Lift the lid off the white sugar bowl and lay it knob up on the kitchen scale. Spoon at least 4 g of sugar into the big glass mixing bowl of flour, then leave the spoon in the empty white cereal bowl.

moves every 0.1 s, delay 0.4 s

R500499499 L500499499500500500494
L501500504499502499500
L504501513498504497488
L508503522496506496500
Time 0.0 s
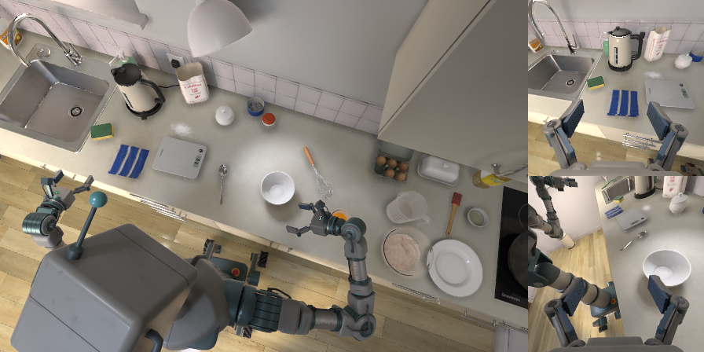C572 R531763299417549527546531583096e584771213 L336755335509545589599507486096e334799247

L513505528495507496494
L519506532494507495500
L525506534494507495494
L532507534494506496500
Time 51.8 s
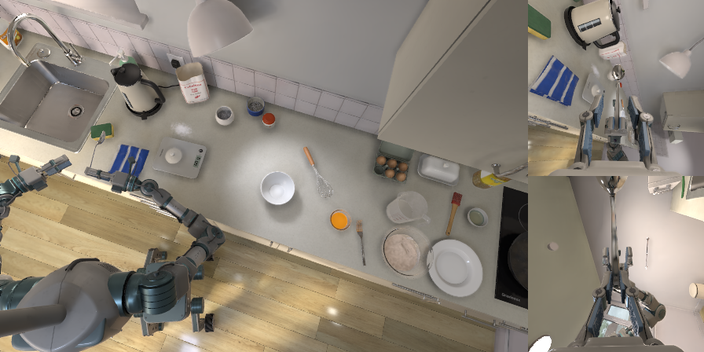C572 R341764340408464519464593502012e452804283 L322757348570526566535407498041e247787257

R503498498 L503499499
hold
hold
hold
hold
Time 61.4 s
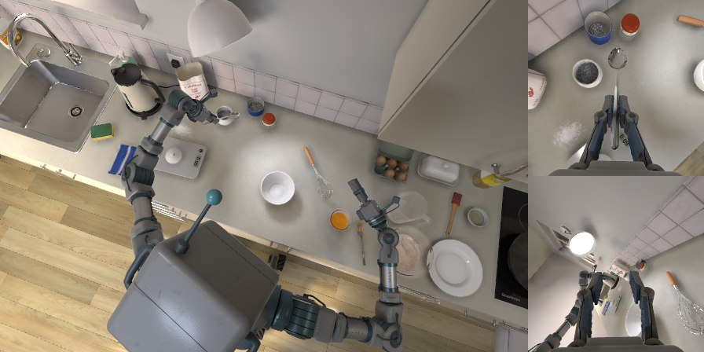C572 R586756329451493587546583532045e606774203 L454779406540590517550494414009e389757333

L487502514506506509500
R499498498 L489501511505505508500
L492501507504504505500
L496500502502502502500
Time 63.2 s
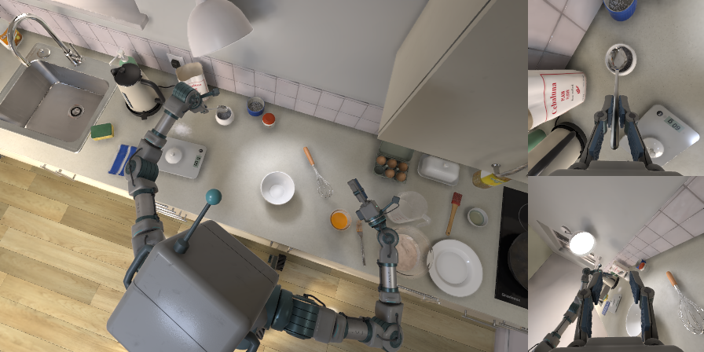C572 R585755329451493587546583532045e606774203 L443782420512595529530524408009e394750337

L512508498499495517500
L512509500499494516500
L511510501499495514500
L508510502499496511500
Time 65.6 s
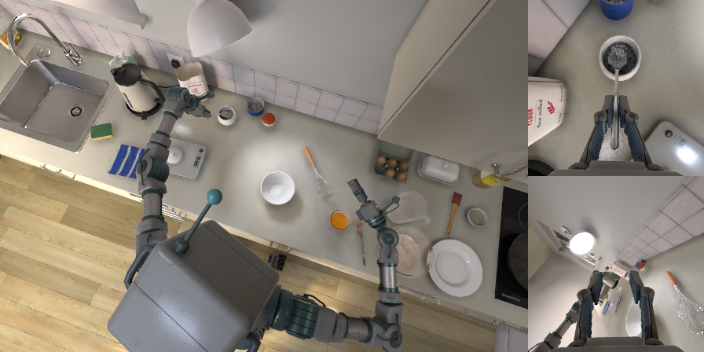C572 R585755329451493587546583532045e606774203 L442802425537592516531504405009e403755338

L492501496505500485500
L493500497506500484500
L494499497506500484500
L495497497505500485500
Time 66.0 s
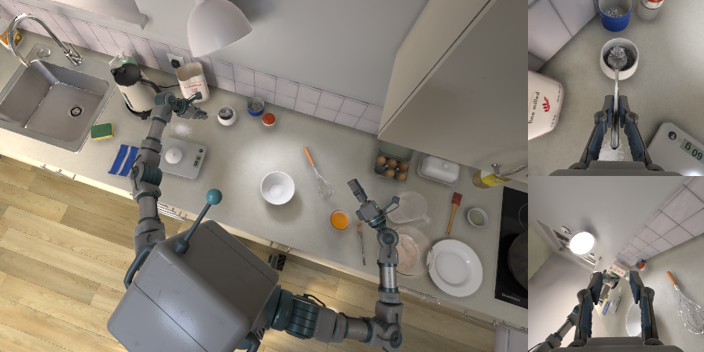C572 R585755329451493587546583532045e606774203 L437804424556581519531500405009e395760335

L496496498504500487500
L498497498504500490500
L499498498502500495500
hold
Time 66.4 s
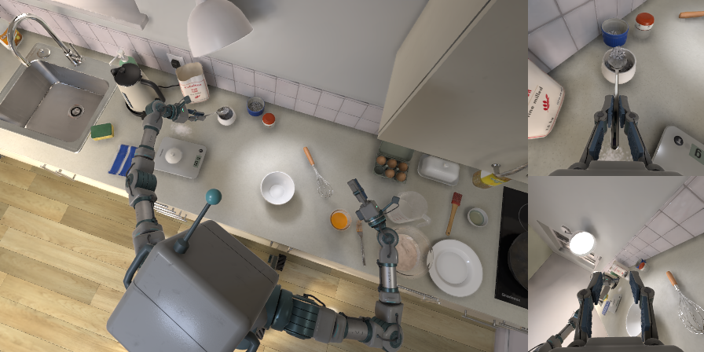C572 R585755329451493587546583532045e606774203 L435804423573564524531500405009e389767330

hold
hold
hold
L500498498
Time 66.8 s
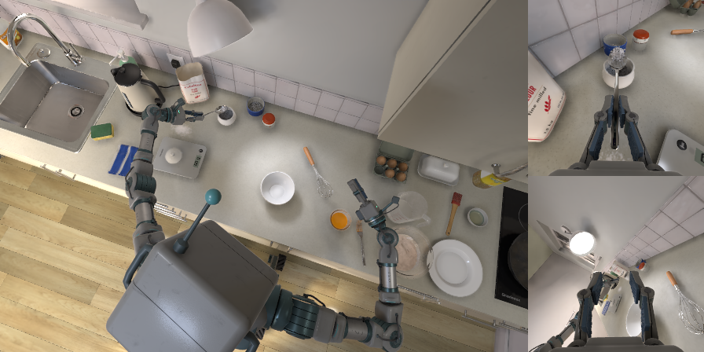C572 R585755329451493587546583532045e606774203 L434804423580554527532500405009e388770328

L500497498
hold
L499498498
hold
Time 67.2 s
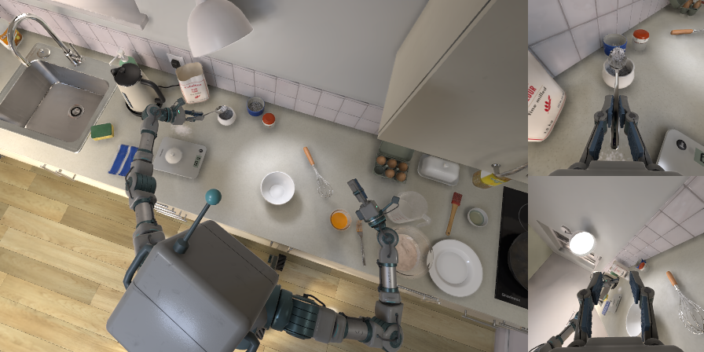C572 R585755329451493587546583532045e606774203 L434804423580554527532500405009e388770328

hold
L507498494500501499500e504505499
L514497489500503500500e503509497
L519497486500504500500e500508495
L522497484500504500500e499508495
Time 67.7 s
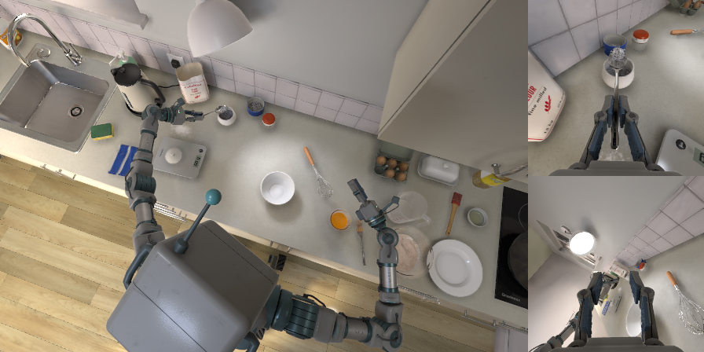C572 R585755329451493587546583532045e606774203 L434803423580554527532500405009e388770328

L527497481500505500500
L531496478500506500500
L534496477501507500500
L535497476500507499500
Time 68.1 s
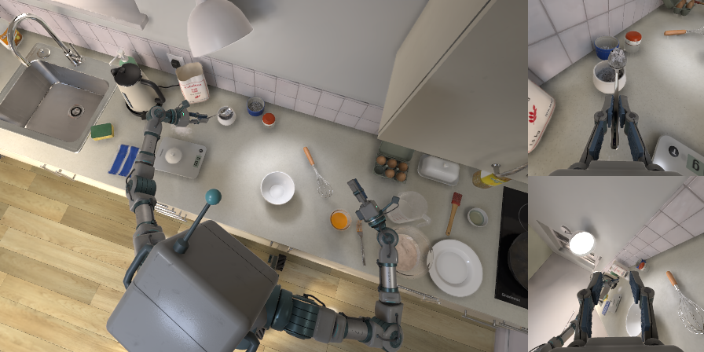C572 R585755329451493587546583532045e606774203 L440803419581554523528500404009e387773326

L534497476500507499500
L535497475500507500500
L535496476500507500500
L535496476500507500500
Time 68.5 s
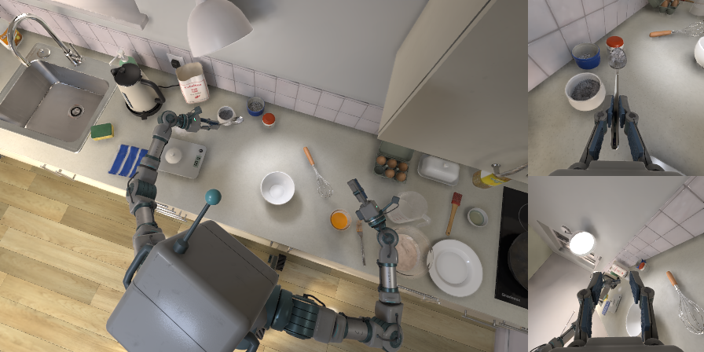C572 R585755329451493587546583532045e606774203 L454802410582554516519501402009e386777324

L535496476500507500500
L535497476500506500500
L535496476500506499500
L535497476500507499500
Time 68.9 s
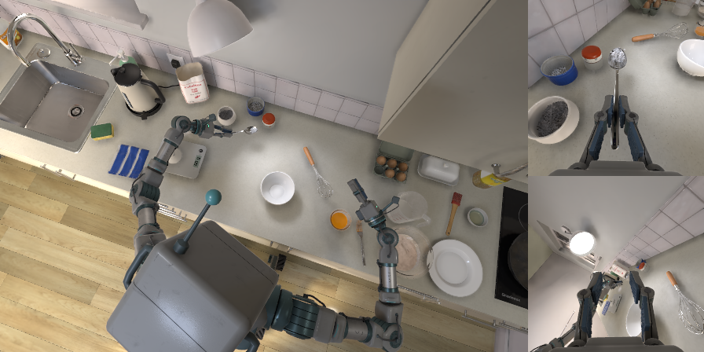C572 R585755329451493587546583532045e606774203 L470801399584554508509500400009e388780323

L535496476500507500500e521507503
L535496476500507500500
L535497476500507500500
L535496476500506500500
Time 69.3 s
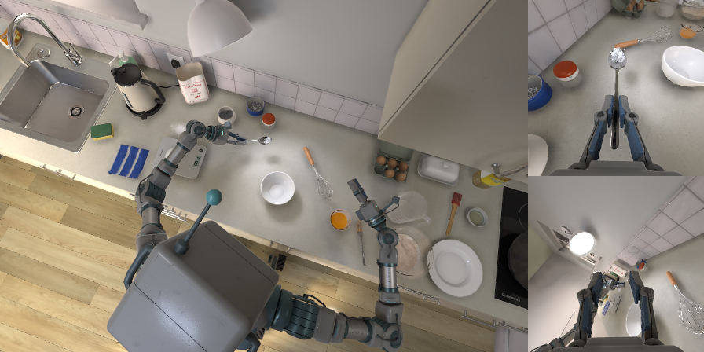C572 R585755329451493587546583532045e606774203 L485800389584554500500500400009e393782323

L535496475500506500500
L535497475500507499500
L535497476500507499500
L535496476500507500500
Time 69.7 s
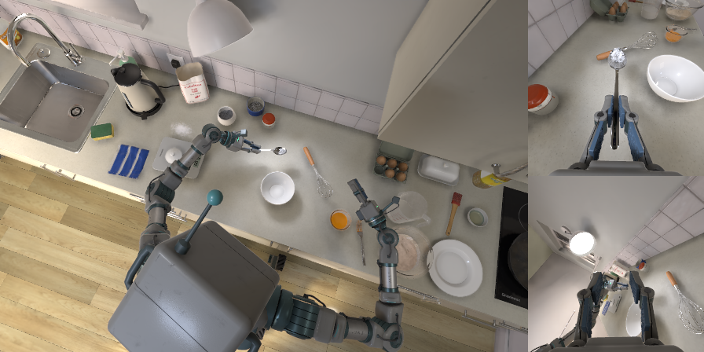C572 R586756329451493587546583532045e606774203 L501799378583555491489500401009e401784324

L535496475500506500500
L535497475500506500500
L536496475500507499500
L536496475500507499500
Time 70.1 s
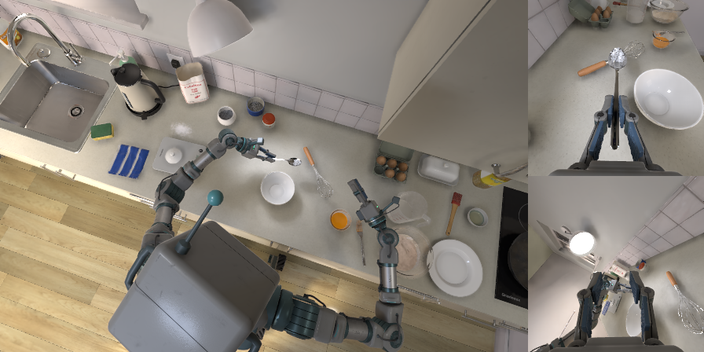C572 R586756329452493587546583532045e606774203 L517798368582555483479500402009e411785326

L535496475500507500500
L535496475500507500500
L536496475500506500500
L537496474500506500500e538494494
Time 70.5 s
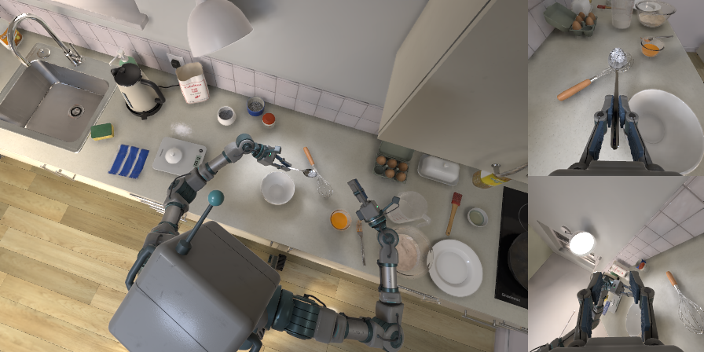C572 R586756329451493587546583532045e606774203 L534798357580555474469500405009e423785327

L535496475500507500500e538493493
L534496476500507499500
L530496479500505499500
L525496481500504500500
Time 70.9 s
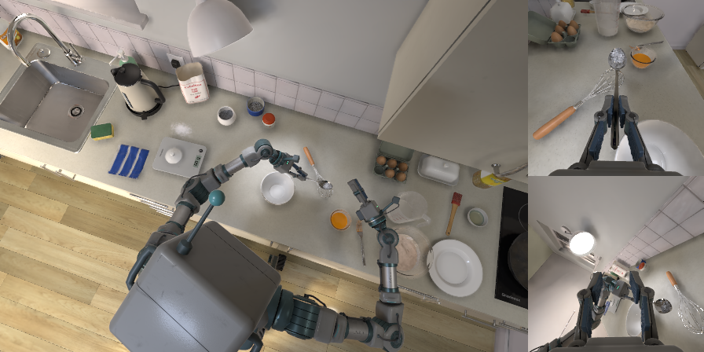C572 R586756329451493587546583532045e606774203 L550797346576555466459500409009e437782327

L520496484500504500500
L516496488500503499500
L508497493
L501498497
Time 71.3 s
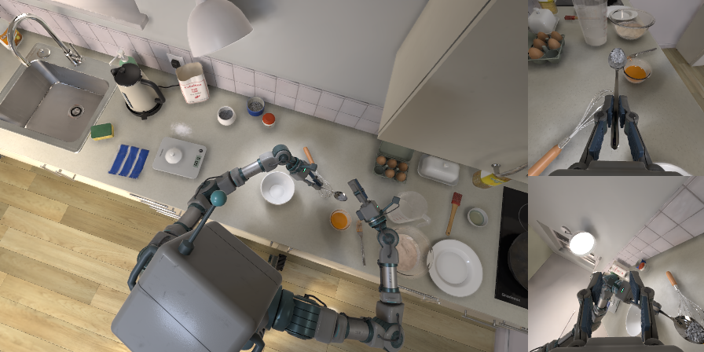C572 R586756329451493587545583532045e606774203 L565796336573555459451500413009e452779324

L498498499500500500500
hold
hold
hold
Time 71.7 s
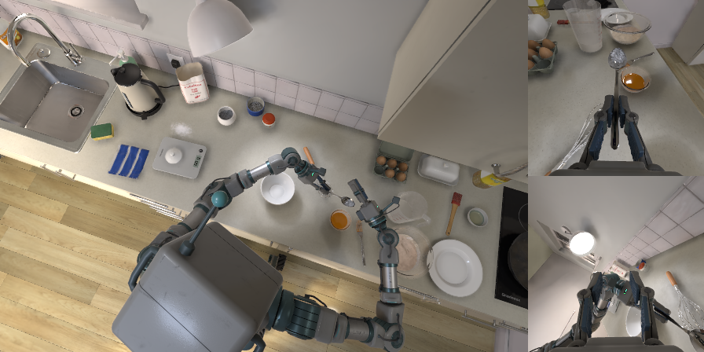C572 R586756329451493587545583532045e607774203 L571795332571555456448500415009e459776322

hold
L497498499
L497498500
hold
L498498499
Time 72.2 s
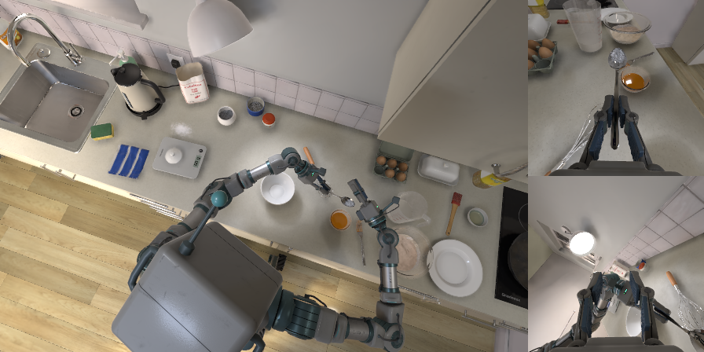C572 R586756329451493587546583532045e607774203 L571795332571555456447500415009e459776322

hold
hold
B499497500
B496489500
B492477500
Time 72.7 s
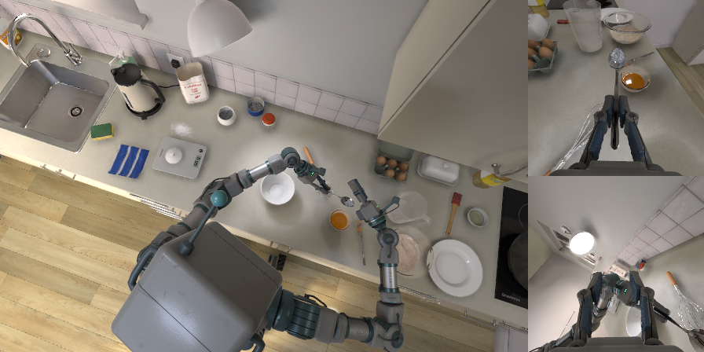C572 R586756329451493587546583532045e607774203 L571795332571555456447500415009e459776322

B488465501
B484455501
B481449501
B479443501
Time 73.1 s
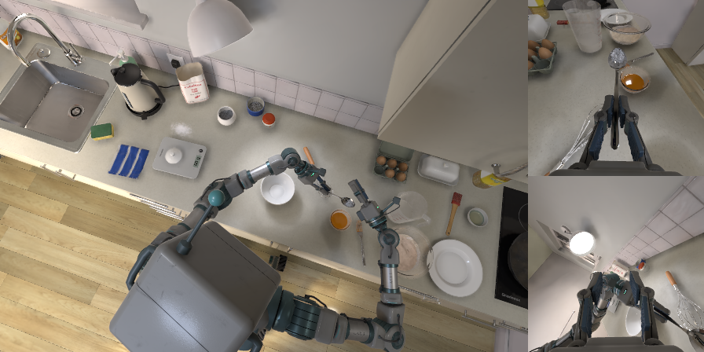C572 R586755328451494587546583531045e608774201 L572795331571554456448500415009e460776321

B479441501
B478442501
B479445500
B481449500
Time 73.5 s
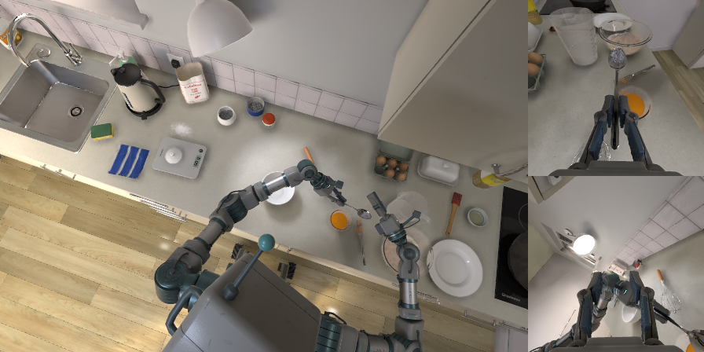C572 R604755314451493587546583532045e623775190 L589795317571555456448500415009e477776308

B483454501
B486463501
B490472500
B494484500
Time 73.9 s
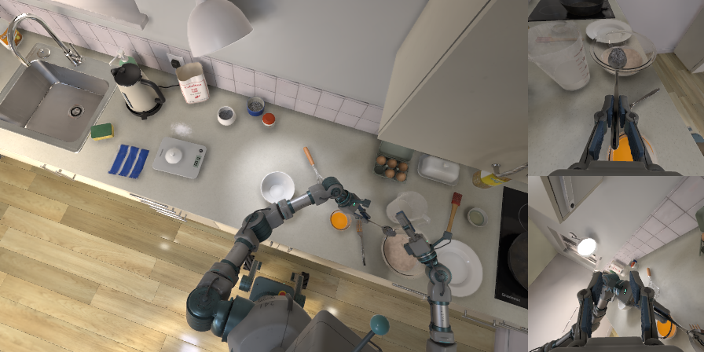C572 R627756297451493587545583532045e645774173 L612795301571555457448500415009e497776292

hold
hold
hold
hold
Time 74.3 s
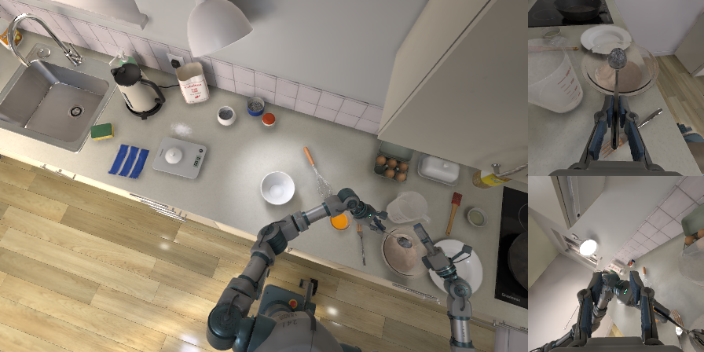C572 R639756287451493587545583532045e659773163 L624795291571555457448500415009e510777281

hold
hold
hold
hold
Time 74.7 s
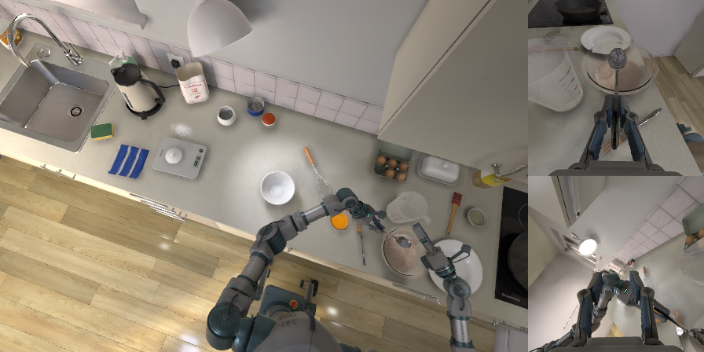C572 R637755288451494587546583532045e661773162 L622795292572555457448500415009e510777281

hold
hold
R504498494500502500500 L500498499502500502500 B500500500
R513498489500504500500 L503498498505501504500
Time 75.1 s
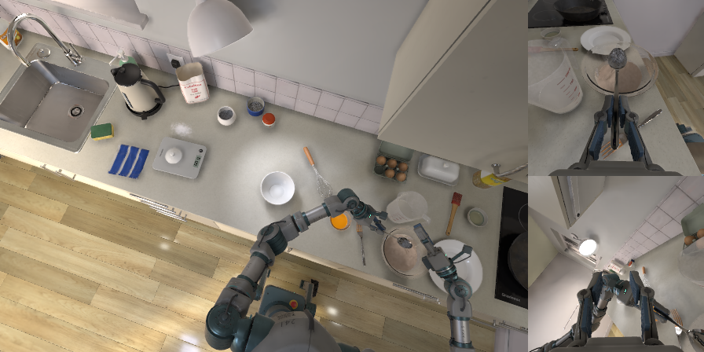C572 R639756287451493587545583532045e660774162 L624795291571555457448500415009e512776280

R520498485500506500500 L505497497508501505500
R523498482500507500500 L505497498510501505500
R527498479500508500500 L506496498512501504500
R530498478500509500500 L506496499515501504500
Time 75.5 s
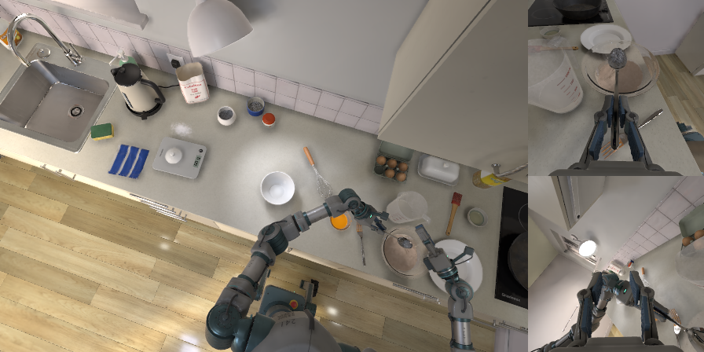C572 R641756286453493588546583531045e660774161 L624795291570557458448501415009e513775280

R529498480500509500500 L506496498517502503500
R525498482501508500500 L505496498517502502500
R520498485501507500500 L504497498518503501500
R515498488500505500500 L504497499518503500500
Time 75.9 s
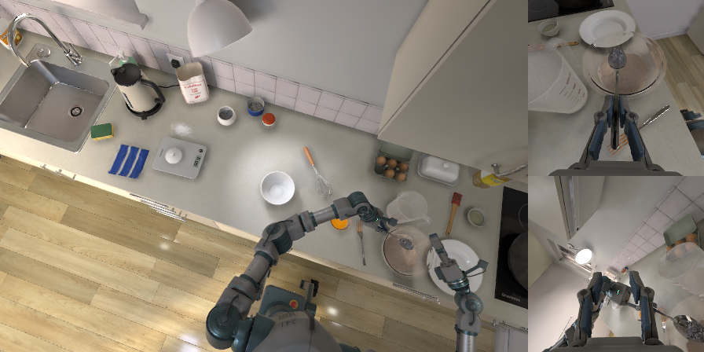C572 R653756278463494593549583525045e658774152 L628795291565568467446511417009e516770281

R508498493500503500500 L503497499517504499500
L503497498517505497500
L502497498517506496500
L501497499516506496500
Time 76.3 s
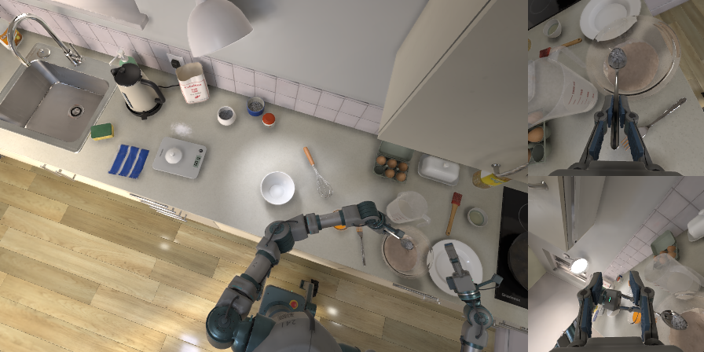C572 R663756271473493596551583520045e654775145 L631794290562577484442531424009e518766282

L501497499515506495500
L501497498516507494500
L501497498516507494500
L501497498516507494500
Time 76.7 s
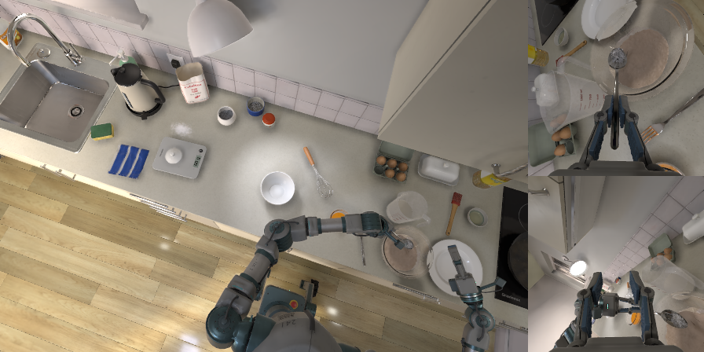C572 R665756270475493597552583519045e653776144 L632794289565576499439551440009e517765283

L500497498516507495500e496506499
L500497498515507495500
L501497498515508494500
L501497498515507494500
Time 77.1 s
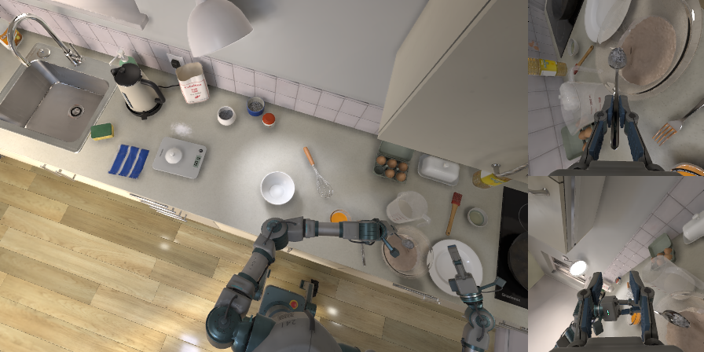C572 R665756270475493597552583519045e653776144 L634793289571569510439569460009e514766284

L500498498514506495500
L500498497512505496500
L499498497509504497500
L499498498507503497500
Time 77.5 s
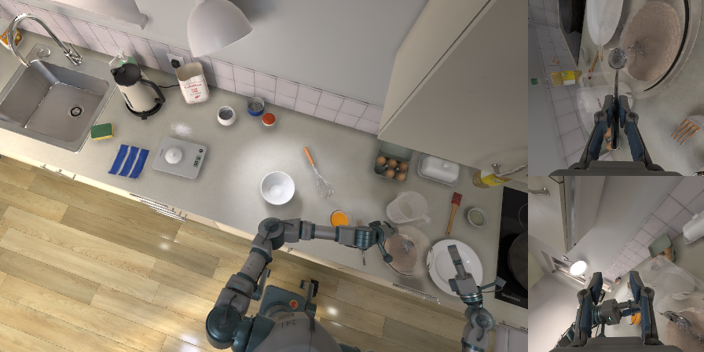C572 R665756270475493597552583519045e653775144 L634793288578560517442580485009e511768285

L499498499504502498500
hold
hold
hold
